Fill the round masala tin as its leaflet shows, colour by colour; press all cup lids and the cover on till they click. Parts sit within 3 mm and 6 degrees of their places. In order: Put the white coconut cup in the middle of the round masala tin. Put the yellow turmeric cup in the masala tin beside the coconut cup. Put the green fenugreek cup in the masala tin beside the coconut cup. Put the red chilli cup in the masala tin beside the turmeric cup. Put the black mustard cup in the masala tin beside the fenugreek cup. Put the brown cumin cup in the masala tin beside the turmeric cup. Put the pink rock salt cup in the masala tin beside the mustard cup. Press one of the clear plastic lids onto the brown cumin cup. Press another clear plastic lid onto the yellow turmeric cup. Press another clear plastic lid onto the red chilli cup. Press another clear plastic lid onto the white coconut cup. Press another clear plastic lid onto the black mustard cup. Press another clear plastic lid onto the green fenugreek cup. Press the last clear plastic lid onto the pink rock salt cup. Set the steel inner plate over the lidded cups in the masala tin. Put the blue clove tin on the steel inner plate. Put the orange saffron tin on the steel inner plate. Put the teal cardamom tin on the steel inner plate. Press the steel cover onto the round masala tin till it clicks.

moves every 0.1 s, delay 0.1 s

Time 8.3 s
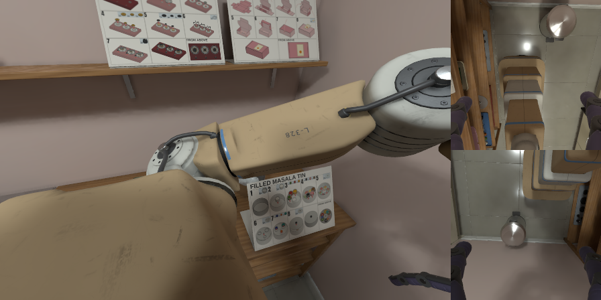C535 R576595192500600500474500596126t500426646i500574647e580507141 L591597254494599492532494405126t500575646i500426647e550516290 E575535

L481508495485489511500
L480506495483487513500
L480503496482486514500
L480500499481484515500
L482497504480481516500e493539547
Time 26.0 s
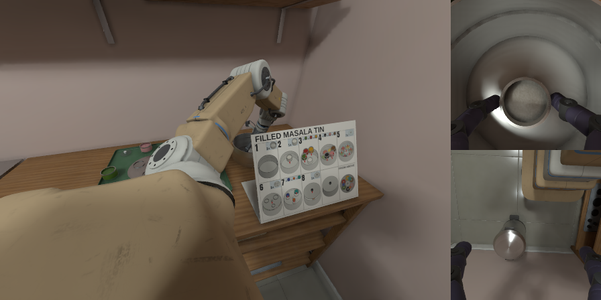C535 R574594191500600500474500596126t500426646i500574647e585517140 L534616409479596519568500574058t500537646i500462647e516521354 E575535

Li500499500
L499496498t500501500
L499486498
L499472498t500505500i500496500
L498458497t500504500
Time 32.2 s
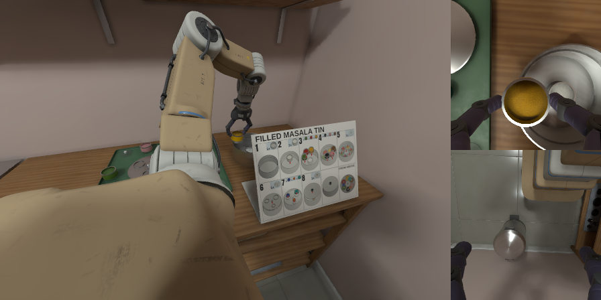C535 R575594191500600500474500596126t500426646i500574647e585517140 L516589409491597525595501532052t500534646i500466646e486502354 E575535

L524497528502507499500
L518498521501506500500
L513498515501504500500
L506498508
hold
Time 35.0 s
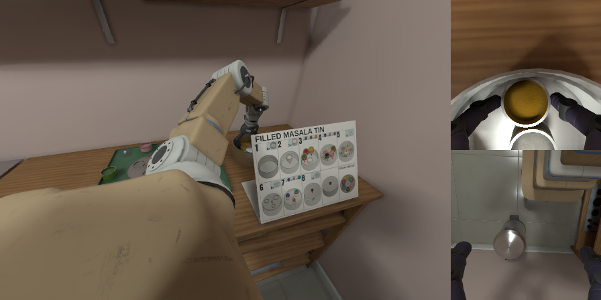C535 R574594191500600500474500596126t500426646i500574647e585517140 L529615423495596526598500521057t500537646i500463647e504523360 E575535

L499485498
L499472499t500506500i500494500
L497459499t500507500i500493500
L491454498500498501500
L475461499500493501500
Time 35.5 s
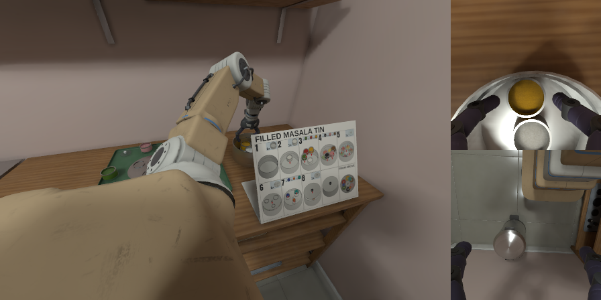C535 R574594191500600500474500596126t500426646i500574647e585517140 L528605424495596526598499521066t500542646i500459647e503517358 E575535

L458477500500488500500
L449489501500485500500
L445495499500484501500
L445498497500485501500e468502504
L446498495500485501500
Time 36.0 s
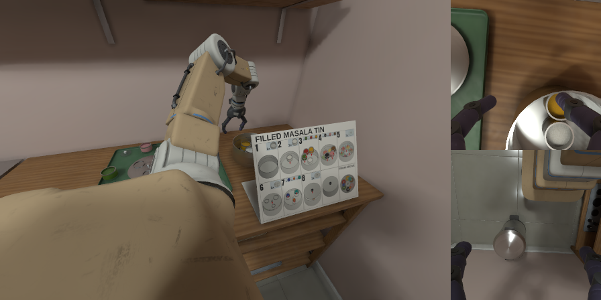C535 R574594191500600500474500596126t500426646i500574647e585517140 L508594424490596525591499541071t500544646i500456647e490510358 E575535

L446499493500485501500
L446498492500485501500
L446498491500485501500
L446498490500485501500
L448498489500485501500
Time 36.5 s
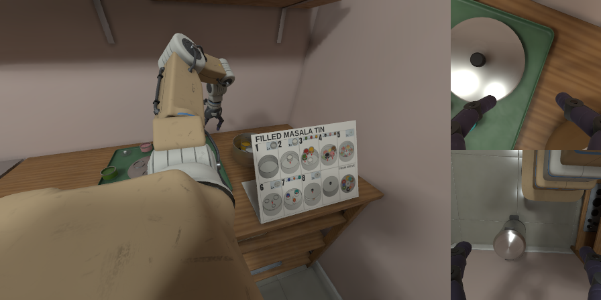C535 R575594191500600500474500596126t500426646i500574647e585517140 L479594421483596521577499564071t500544646i500456647e471510357 E575535

L447498487500485501500
L447498485500485501500
L447498484500485501500
L448499483500485501500
L450498482500485500500
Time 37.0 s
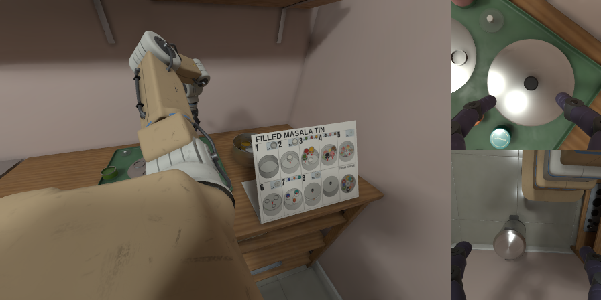C535 R575594191500600500474500596126t500426646i500574647e585517140 L451594415478596515556500583071t500544646i500456647e456509352 E575535

L449498480500485500500
L449498478500485501500
L450498477500485501500
L452498477500486500500
L452498476500486500500
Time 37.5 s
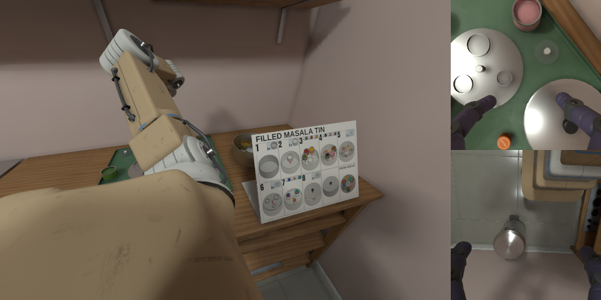C535 R575594191500600500474500596126t500426646i500574647e585517140 L424594405474596509531500595071t500544646i500456647e445509346 E575535

L453498474500485501500
L454499473500485501500
L453498471500485501500
L454498470500485501500
L455498469500485500500
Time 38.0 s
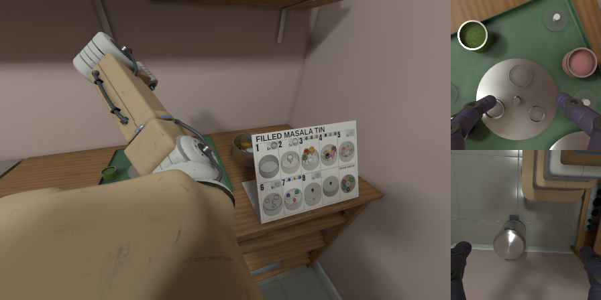C535 R575594191500600500474500596126t500426646i500574647e586517140 L399594391473596501505500600071t500544646i500456647e437510340 E575535

L457499468500485500500
L459501468500485501500
L465504471500487501500
L471508475500489501500
L481511483500493501500
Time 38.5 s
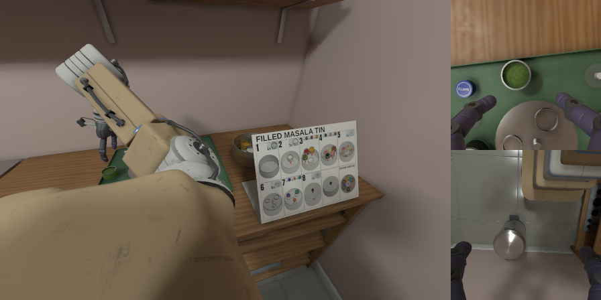C535 R575594191500600500474500596126t500426646i500574647e586517140 L377595375474596494478500597071t500544646i500456647e430516336 E575535

L489512490499496500500
L496507496
hold
L500499499
hold
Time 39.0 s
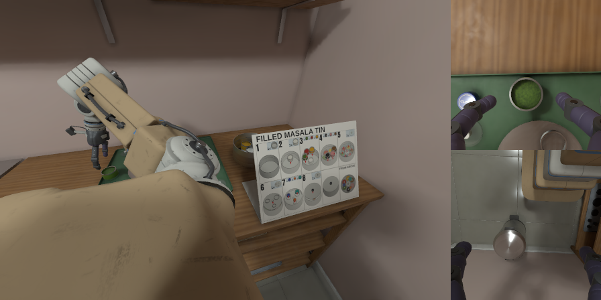C535 R575594191500600500474500597126t500426646i500574647e586517140 L372600370474596492470500596071t500544646i500456647e428520336 E575535

L500501498
L501512499e496509498
L501523499e494516500
L501527499e494518499
L500525500t500496500i500504500
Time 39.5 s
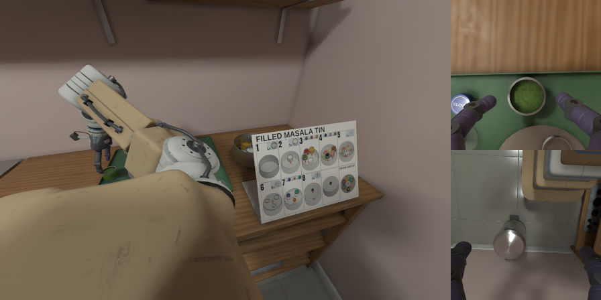C535 R575594191500600500474500596126t500426646i500574647e586517140 L372607370474596492471500596071t500544646i500456647e427524336 E575535

L500518499i500506500
L500510499501500501500i500504500
L500503498t500496500i500506500
Lt500499500i500499500
Li500499500
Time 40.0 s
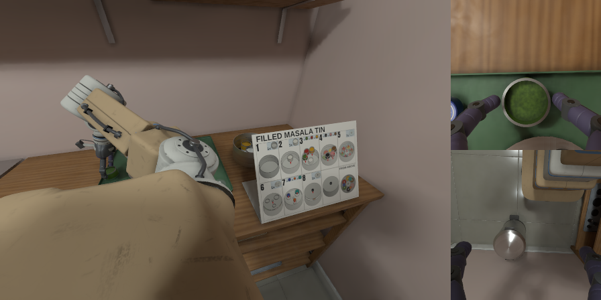C535 R575594191500600500474500596126t500426646i500574647e586517140 L372614370473596492471500596060t500539646i500462647e425529335 E575535

Lt500495500i500505500
Lt500495500i500505500
Lt500495500i500505500
Lt500499500i500501500
Lt500495499i500507499
Lt500491498i500514497
Lt500488497i500518496
hold
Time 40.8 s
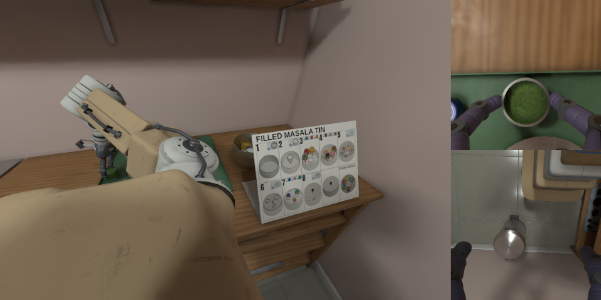C535 R575594191500600500474500596126t500426646i500574647e586517140 L372614370473596492471499596053t500535646i500465647e425529335 E575535

Lt500488498i500518497
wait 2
Li500518496
hold
L500499500
hold
L501498499
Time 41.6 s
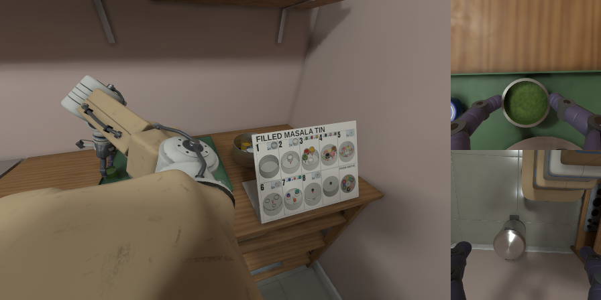C535 R575594191500600500474500597126t500426646i500574647e586517140 L372614370473596492471500596052t500535646i500466647e425529336 E575535

hold
hold
L500486499
L500472499
L501459499
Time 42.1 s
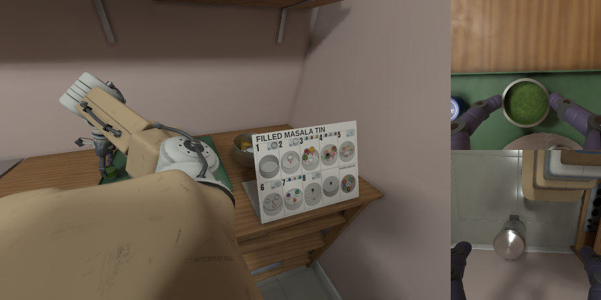C535 R575594191500600500474500596126t500426646i500574647e586517140 L372610370473596492471499596052t500535646i500466647e425527335 E575535

L504452501
L515455509500498499500
L528464517500496499500
L538479523500496500500
L543491525500495500500
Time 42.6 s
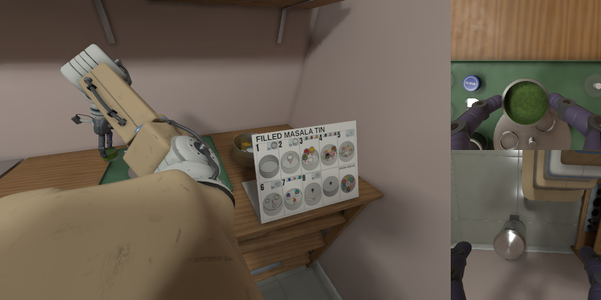C535 R575594191500600500474500597126t500426646i500574647e586517140 L380590376474596492467499594052t500535646i500466647e432515338 E575535

L547497525499495499500
L548499523500495499500e523493517
L548499521500495499500e524491514
L548498519500495499500e526493515
L550499519500495499500e526496515
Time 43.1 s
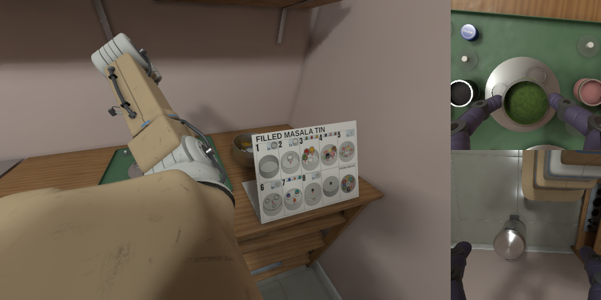C535 R575594191500600500474500596126t500426646i500574647e586517140 L406588389474596489459500591052t500535646i500466647e443510345 E575535

L550499517500495499500e528496514
L549499515500495499500
L549499514501495499500
L551499513501495499500e529500512
L550498511500495499500e532499511
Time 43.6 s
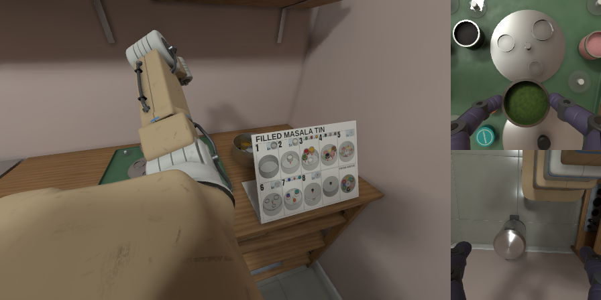C535 R575594191500600500474500596126t500426646i500574647e585517140 L433589398476596487451499587052t500535646i500466647e458508352 E575535

L551499508500495499500e532500509
L552499508500495499500e533502508
L552499506500495499500
L552498505500495499500
L553498503500495499500
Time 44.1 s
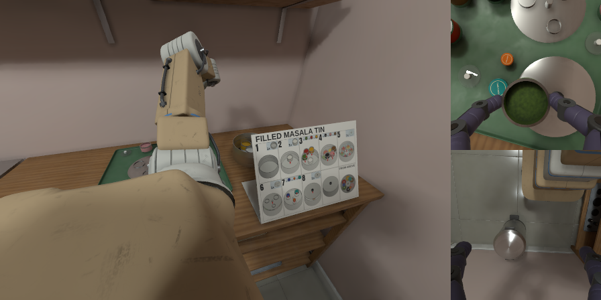C535 R575594191500600500474500597126t500426646i500574647e585517140 L461589403477596484443500582052t500535646i500466647e475508357 E575535

L553498502501495499500
L553498500501495498500
L553497498500495498500
L552497497500495499500
L553498496501495499500
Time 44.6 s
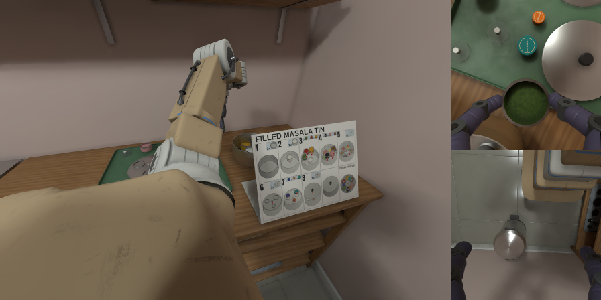C535 R575594191500600500474500596126t500426646i500574647e585517140 L489589403479596482435500576052t500535646i500466647e493511358 E575535

L552498494501495499500
L551497492500495499500
L546497492500495499500
L538497492501496499500
L529497493501497498500
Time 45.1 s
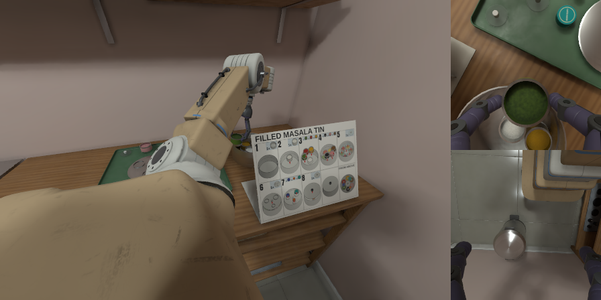C535 R574594191500600500474500596126t500426646i500574647e585517140 L516589400480596481429499570052t500535646i500466647e511517355 E575535

L519497495500498499500
L509497497500499499500e505502498
L503497498
hold
hold
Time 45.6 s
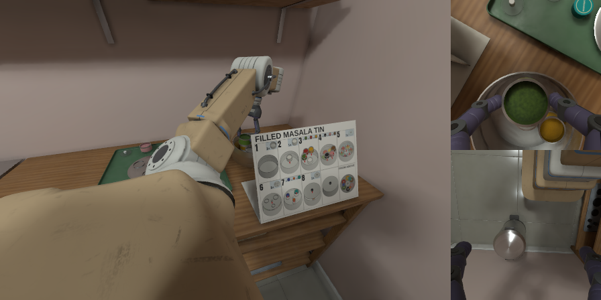C535 R574594191500600500474500596126t500426646i500574647e585517140 L523589399482596480427500568052t500535646i500466647e516518353 E575535

hold
hold
L498498498
L497498498
hold
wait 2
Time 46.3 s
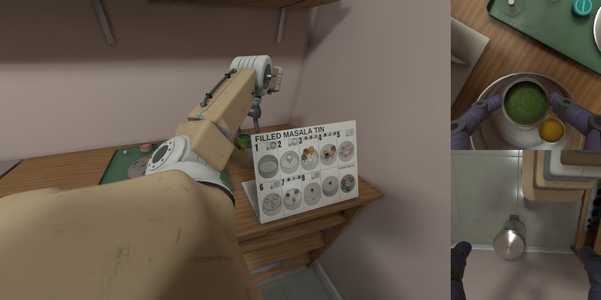C535 R574594191500600500474500596126t500426646i500574647e585517140 L523589399482596480427500568052t500535646i500466647e516518353 E575535

L500508497
L501521496
L500533496
L499540498e494516509
L499536498
